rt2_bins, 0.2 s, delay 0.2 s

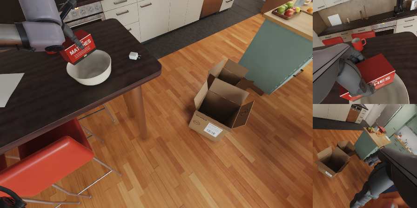R 619 -401 334, 0 0 -100, 100 0 0, 96, tips 15 -12 123, 26 105 124, 5 106 125, -16 106 122, -40 102 103. L 509 574 195, 34 -3 -94, -10 -100 0, 55, tips 15 -10 124, 23 -80 125, 5 -80 125, -14 -80 122, -35 -79 109. Base. Camera 220 34 550, 47 26 -84, 49 -87 0

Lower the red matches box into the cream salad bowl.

0 128 128 128 128 128 128 0 128 128 128 128 128 128 128 128 128 128 128 128 128 128 128 128 128 128 128 128 128 148 128 128 128 128 128 128 128 128 128 128 128 128 128 128 128 127 127 127
